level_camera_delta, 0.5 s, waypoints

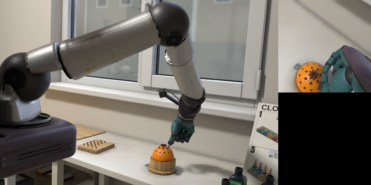R 129 319 1059, -35 94 -4, 29 15 94, 0, tips 17 37 106, 19 52 108, 6 44 64, -10 42 57, -22 42 52. Base. Camera 410, 1 12 99, 100 -5 0

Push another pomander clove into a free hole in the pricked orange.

R497509499503502511500t501504498i501497498m500500500r500500500l500500500 B500500500
